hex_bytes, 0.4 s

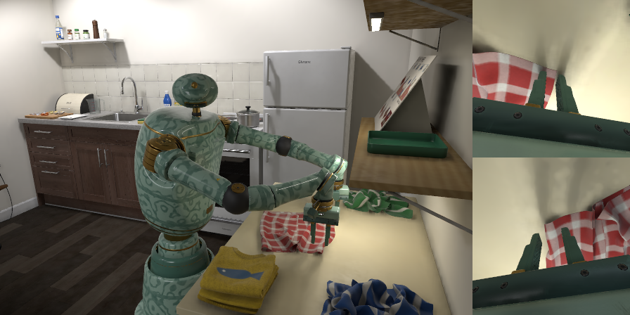R 268 584 1026, -1 100 0, -94 -1 35, 33. L 385 616 1298, -1 100 1, 99 1 -17, 17. Base. Camera 1392, -1 27 96, 100 2 0

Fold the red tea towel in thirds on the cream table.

8047E28F2800800800B377FB7AD7767E37F57FC9F4800800800
